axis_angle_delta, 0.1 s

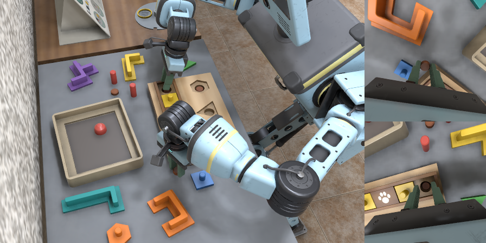R 480 -139 62, 26 -2 -97, -12 -99 -1, 30. L 548 185 46, 0 -1 -100, 38 -92 2, 24. Base. Camera 757 838 1022, -21 -63 -75, -95 32 0

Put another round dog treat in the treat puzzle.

right position: 2.1 -0.9 1.5; rotation: 0.14 0.22 -0.96 7.8; gripper: 4.4
left position: -3.2 -1.6 2.7; rotation: 0.00 0.00 -1.00 6.5; gripper: 2.1
base: 0.0 0.0 0.0
